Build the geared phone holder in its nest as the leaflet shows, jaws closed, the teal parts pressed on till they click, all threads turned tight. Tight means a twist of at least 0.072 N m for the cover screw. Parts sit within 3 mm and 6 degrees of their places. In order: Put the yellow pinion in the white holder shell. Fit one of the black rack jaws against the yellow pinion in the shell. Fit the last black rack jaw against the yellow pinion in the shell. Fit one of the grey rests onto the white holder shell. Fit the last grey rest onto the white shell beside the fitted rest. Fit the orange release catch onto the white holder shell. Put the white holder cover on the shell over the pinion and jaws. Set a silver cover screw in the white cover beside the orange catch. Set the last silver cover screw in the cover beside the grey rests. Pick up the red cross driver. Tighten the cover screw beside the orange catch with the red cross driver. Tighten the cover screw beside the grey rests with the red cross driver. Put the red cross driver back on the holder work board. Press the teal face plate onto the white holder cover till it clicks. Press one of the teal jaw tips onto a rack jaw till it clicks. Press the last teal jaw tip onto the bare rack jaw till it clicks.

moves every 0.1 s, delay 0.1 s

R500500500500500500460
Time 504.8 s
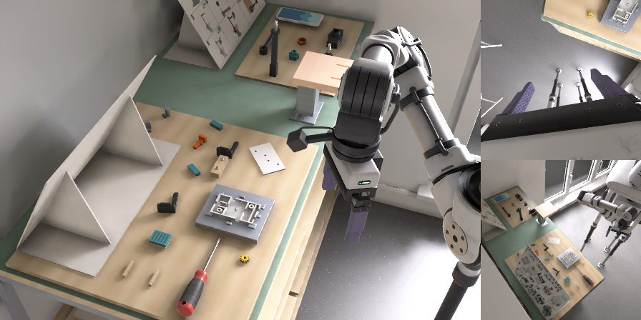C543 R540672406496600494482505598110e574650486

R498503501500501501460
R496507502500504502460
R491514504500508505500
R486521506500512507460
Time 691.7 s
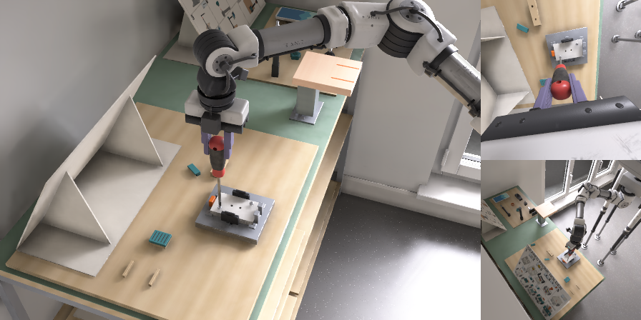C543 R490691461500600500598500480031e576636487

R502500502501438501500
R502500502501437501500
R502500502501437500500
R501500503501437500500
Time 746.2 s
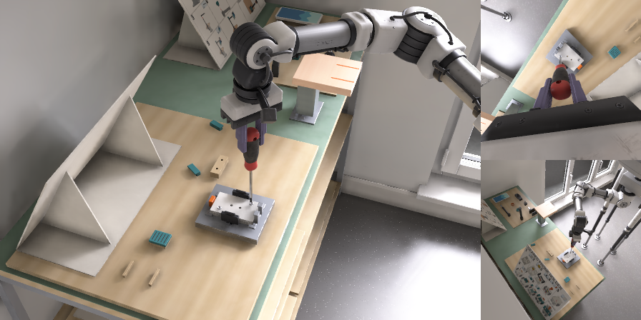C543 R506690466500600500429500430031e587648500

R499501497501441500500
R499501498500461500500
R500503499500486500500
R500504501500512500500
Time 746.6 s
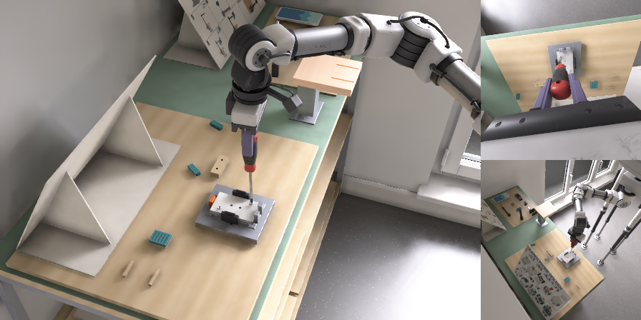C543 R505691465500600500477500403031e586651500

R501505502500526500500
R501502501500522500500
hold
hold
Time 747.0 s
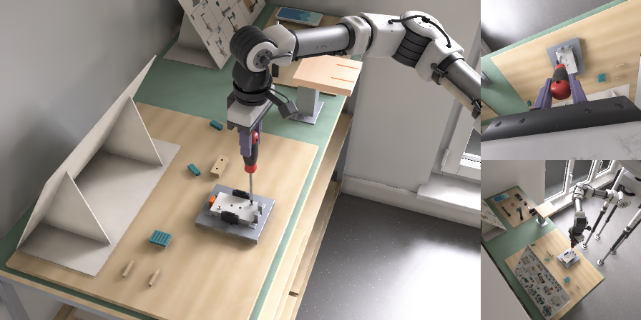C543 R506692465500600500453500412031e587650500

hold
R500503501500523500500
R501503502499546500500
R501503502499559500500
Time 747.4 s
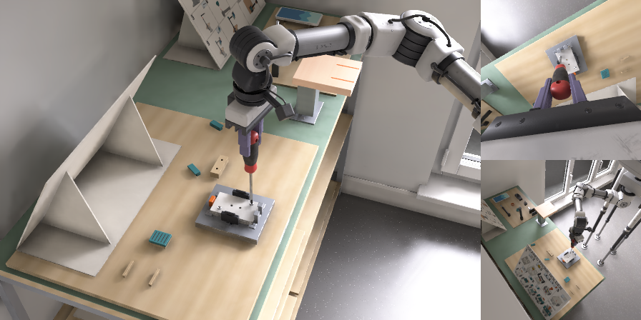C543 R506692466500600500430500429031e587649500

R502503502499560500500
R502503501500561500500
R502503501500561500500
R502503500499561500500
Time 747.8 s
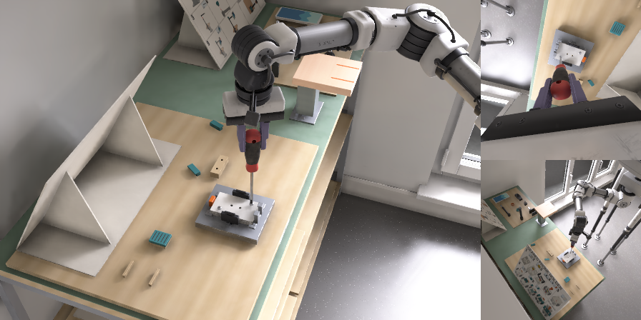C543 R507692466501600500400501504031e589645500

R502503500499561500500
R502503499500561500500
R502503499500560500500
R502503498500560501500
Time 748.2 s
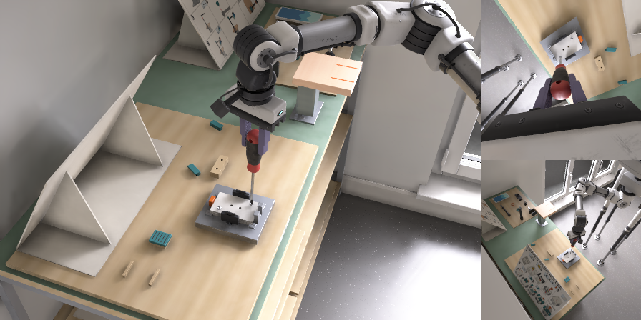C543 R508692465501600499435501576031e590641500

R501503498500561500500
R500503498500561500500
R499503498500561500500
R499503498501561500500e499499499
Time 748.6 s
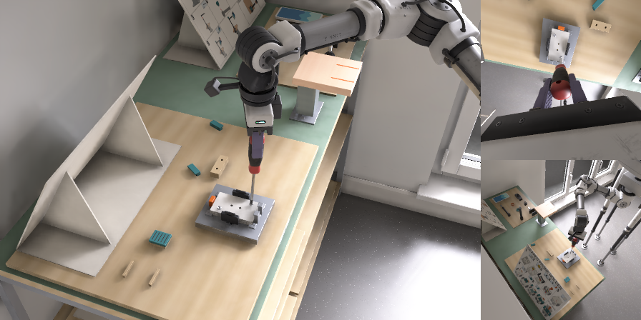C543 R508692464500600499502501600031e591637499

R499503498501561500500
R498503498500561500500e497504500
R498503499500561500500e498503500
R497503499500561499500
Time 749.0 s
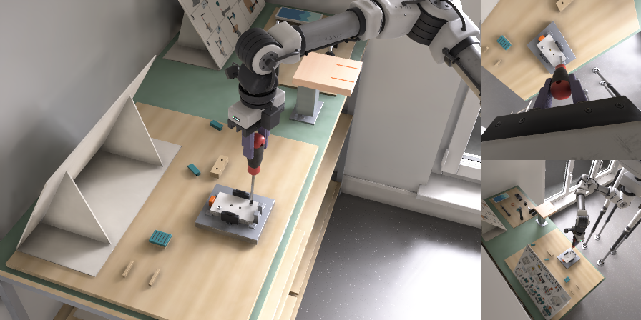C543 R508692463500600500582501557031e591636498

R497503500500560499500e497499498
R497503500500560499500e497502499
R498502501500556499500
R499499501500535499500
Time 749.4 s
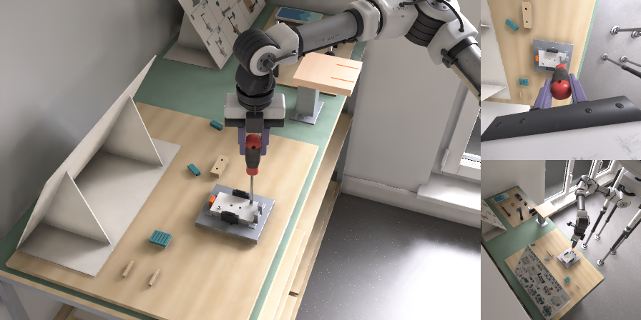C543 R507692463500600500598500480031e590636497

R500496501500508499500
R502496500501475500500
R503497500501452500500
R503499500501440500500
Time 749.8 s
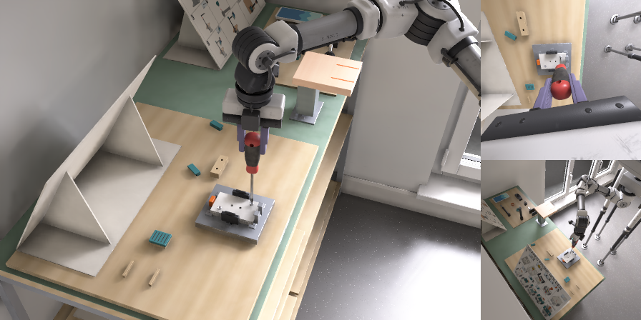C543 R507691463500600500600500501031e590636498

R502500502501438500500
R502500502501437500500
R502500502500437500500
R502500503500437500500
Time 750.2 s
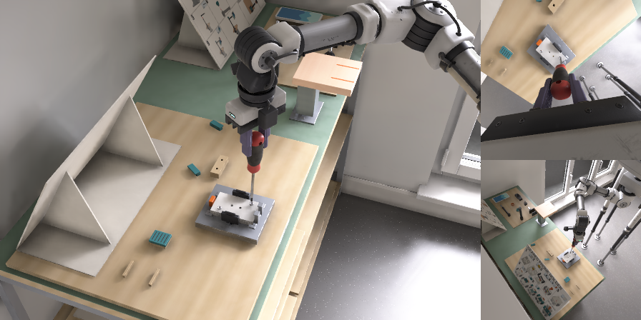C543 R508691464500600500564500577031e590641499

R501500503500438501500
R500500503501438501500
R500499503501437501500
R499500503501437500500
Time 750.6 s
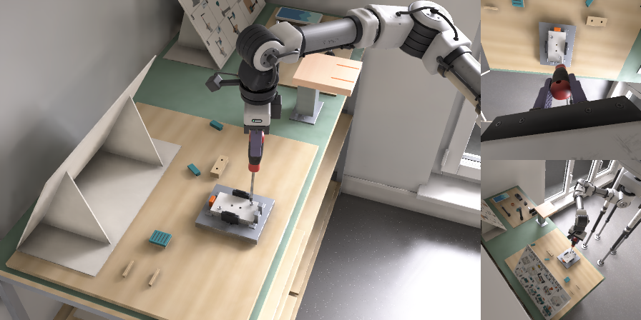C543 R508691465500600500494500600031e590645500

R498500503501437500500
R497500502501437500500
R497500502501437500500
R497500501500437500500e499498499
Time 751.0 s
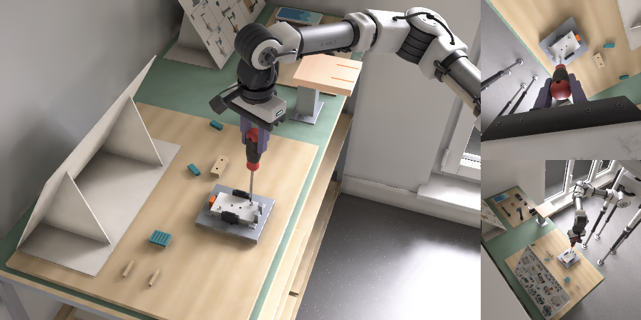C543 R507691466500600500419500559031e589649501

R497499500500437500500e499493498
R497499500501438500500
R497500499501438500500
R497501499501437500500
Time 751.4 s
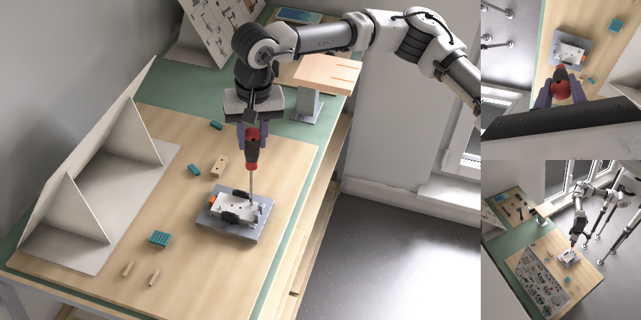C543 R506691466500600500403500477031e588648500

R498500498500437500500e499494498
R499499497501437500500
R499499497501441501500
R499502497500461500500
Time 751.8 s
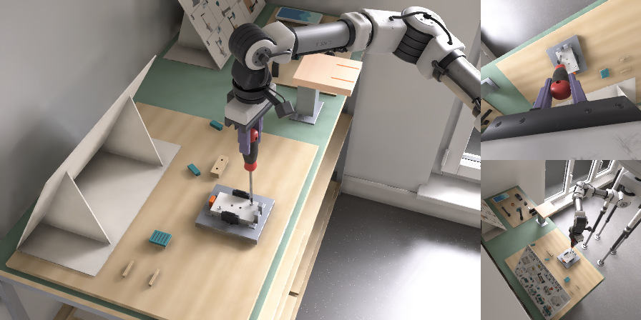C543 R505691465500600500464500407031e587648499

R500504499500486500500
R500504501500512500500
R501504502500526500500
R500503502500522500500
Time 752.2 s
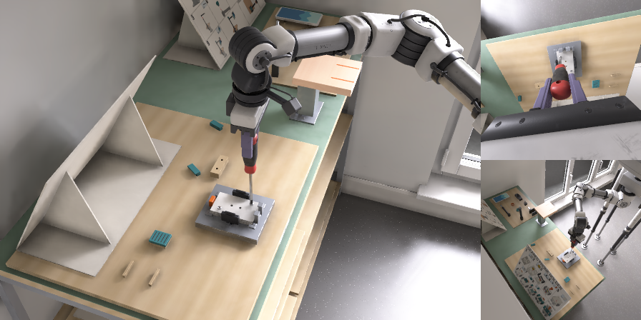C543 R505692465500600500460500408031e587649500

hold
hold
R500502500500500500500
hold
R500503500500512500500
